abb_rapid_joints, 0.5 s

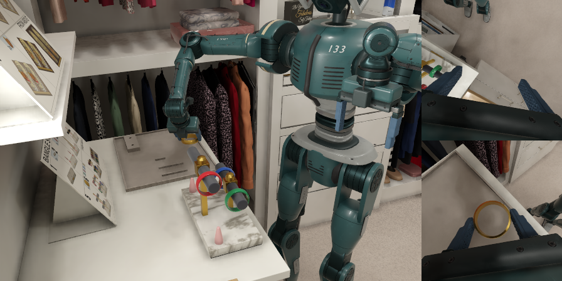R joints 89 65 -120 104 85 -96 1, 306 -413 83, -47 -33 -81, -63 78 5, 69. L joints 117 71 -90 130 -66 103 -117, 308 267 338, 0 0 -100, 0 100 0, 110. Torso joints 510. Base. Camera 1034 617 710, -56 -69 -46, -77 64 -4
T_ROB_R: MoveAbsJ [89.4,64.5,-120.2,104.0,85.4,-95.7,1.3], vmax, fine, tool0;
T_ROB_R: g_MoveTo 69.0;
T_ROB_L: MoveAbsJ [116.5,70.9,-89.6,130.5,-66.4,103.4,-117.5], vmax, fine, tool0;
T_ROB_L: g_MoveTo 110.0;
Set_torso [509.8];
Set_base [0.0,0.0,0.0];

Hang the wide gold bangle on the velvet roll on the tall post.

T_ROB_R: MoveAbsJ [92.7,66.5,-114.6,101.5,99.3,-89.7,-10.1], vmax, fine, tool0;
T_ROB_R: g_MoveTo 59.1;
